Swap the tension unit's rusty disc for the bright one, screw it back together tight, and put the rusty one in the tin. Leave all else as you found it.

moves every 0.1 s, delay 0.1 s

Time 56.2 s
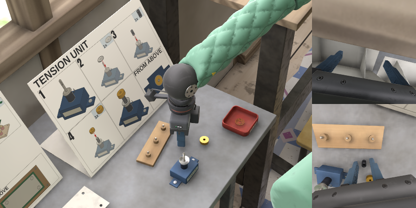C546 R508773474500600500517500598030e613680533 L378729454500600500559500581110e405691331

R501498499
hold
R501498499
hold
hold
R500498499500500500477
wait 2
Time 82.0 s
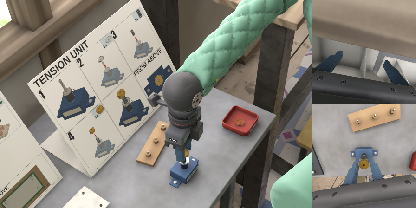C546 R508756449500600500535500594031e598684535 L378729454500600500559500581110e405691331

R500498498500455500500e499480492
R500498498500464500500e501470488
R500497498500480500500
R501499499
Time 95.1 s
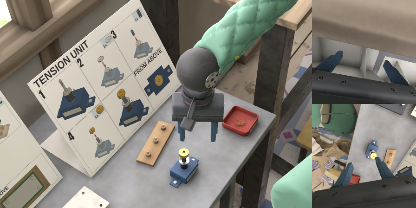C546 R516734443500600500400500508060e615644511 L378729454500600500559500581110e405691331

hold
hold
hold
hold
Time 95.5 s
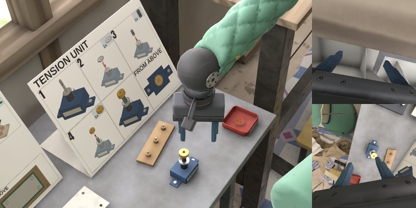C546 R516734443500600500400500508060e616644511 L378729454500600500559500581110e405691331

hold
hold
hold
hold
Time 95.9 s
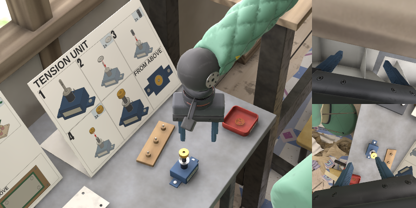C546 R516734443500600500400500508060e616644511 L378729454500600500559500581110e405691331

done
